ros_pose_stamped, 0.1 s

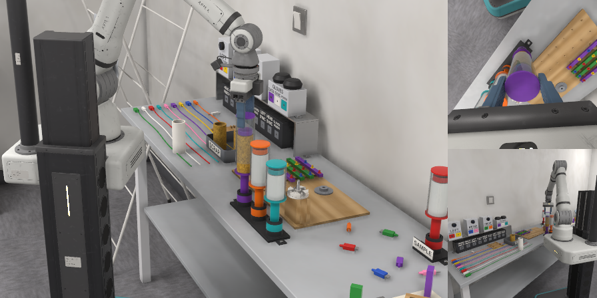R -52 -461 262, 1 0 -100, 97 -23 1, 52. Base. Camera -1940 -694 919, 92 14 -36, 15 -99 0
pose: {position: {x: -0.0522, y: -0.4612, z: 0.2616}, orientation: {x: 0.785, y: 0.620, z: 0.004, w: 0.002}}
gripper: {position: 0.0524}
base: {forward: 0.0000, left: 0.0000, turn_left: 0.000}

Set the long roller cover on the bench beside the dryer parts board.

pose: {position: {x: -0.0523, y: -0.4613, z: 0.3077}, orientation: {x: 0.785, y: 0.620, z: 0.004, w: 0.003}}
gripper: {position: 0.0496}
base: {forward: 0.0001, left: 0.0000, turn_left: 0.000}
